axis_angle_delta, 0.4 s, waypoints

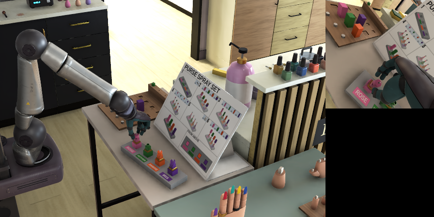R 455 -65 86, -1 0 -100, 89 46 -1, 27, tips 15 26 124, 23 68 125, 6 68 125, -10 41 66, -21 39 60. Base. Camera -84 -1344 1033, 39 76 -51, 89 -45 1

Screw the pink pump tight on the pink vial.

position: 0.1 -0.2 0.0; rotation: 0.01 -0.01 1.00 51.8; thumb: 0.0 0.0 0.0; middle: 0.0 0.0 0.0; ring: 0.0 0.0 -0.1; little: 0.0 0.0 0.0
base: 0.0 0.0 0.0
